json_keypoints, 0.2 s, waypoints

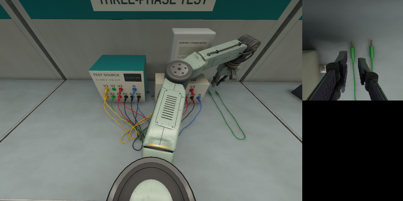R 769 -420 97, 21 -2 -98, -8 -100 0, 19. Base. Head 0 46. Camera 237 0 486, 70 0 -72, 0 -100 0
{"arm": {"points": [743.3, -418.2, 214.1, 770.2, -400.9, 96.8, 767.2, -440.0, 96.9]}, "base": [0.0, 0.0, 0.000], "head": [-0.001, 0.800]}

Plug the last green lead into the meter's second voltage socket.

{"arm": {"points": [742.3, -418.4, 203.1, 769.0, -400.9, 85.8, 766.4, -440.0, 85.9]}}
